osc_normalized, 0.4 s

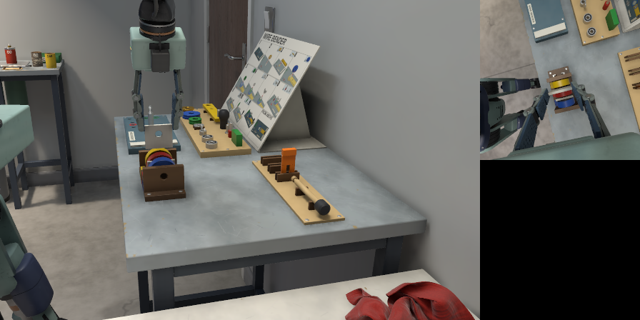R 368 115 142, -6 28 -96, 98 20 0, 55. Base. Camera 470 -800 392, 7 94 -35, 100 -6 2

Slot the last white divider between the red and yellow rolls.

[-0.003, -0.001, -0.209, 0.000, 0.000, 0.000, 0.32, 0.000, 0.000, 0.000]
